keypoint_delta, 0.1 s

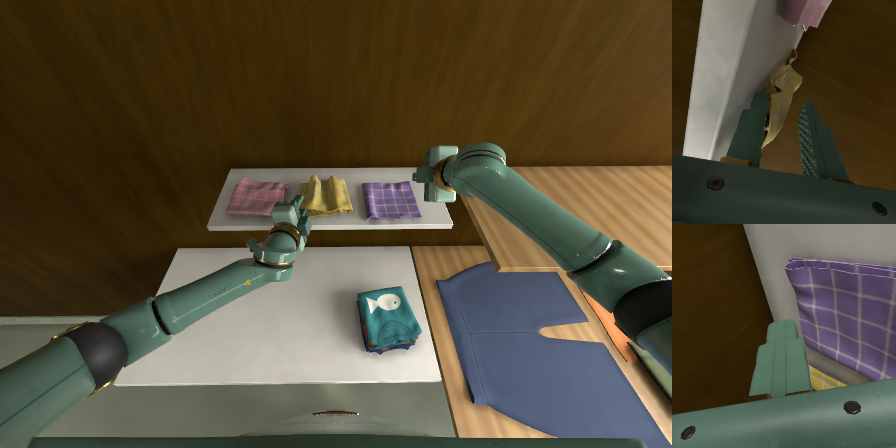R 199 404 519, -18 64 75, 1 76 -65, 0. L -91 472 492, 14 21 97, -16 -96 24, 25. Base. Head 0 48. Camera 1659, 0 74 67, 100 0 0

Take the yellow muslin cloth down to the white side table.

R500500501 L500501504499497502501505500 B500500500
